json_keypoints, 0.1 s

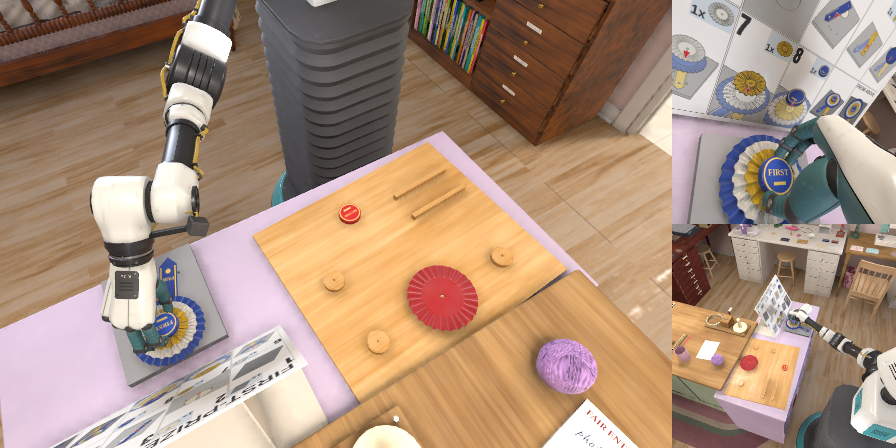R 538 -634 51, 0 -4 -100, 86 -51 2, 38, tips 16 18 124, 24 71 125, 6 71 125, -10 43 57, -22 42 52. Base. Camera 883 -484 693, -49 26 -84, 49 87 -2
{"arm": {"points": [538.3, -629.0, 170.9, 512.9, -619.1, 50.5, 562.5, -648.5, 51.4], "thumb": [16.5, 18.4, 124.1], "index": [23.6, 71.1, 125.4], "middle": [6.0, 71.1, 124.8], "ring": [-10.0, 43.0, 56.9], "little": [-22.0, 41.6, 51.5]}, "base": [0.0, 0.0, 0.000]}

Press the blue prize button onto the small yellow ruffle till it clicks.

{"arm": {"points": [538.4, -628.6, 167.0, 519.5, -622.5, 46.7, 556.1, -644.3, 47.4], "thumb": [19.3, 50.5, 114.3], "index": [21.4, 53.1, 120.4], "middle": [5.9, 54.2, 118.8], "ring": [-10.4, 42.9, 56.1], "little": [-21.7, 41.6, 51.6]}, "base": [0.1, 0.1, 0.000]}
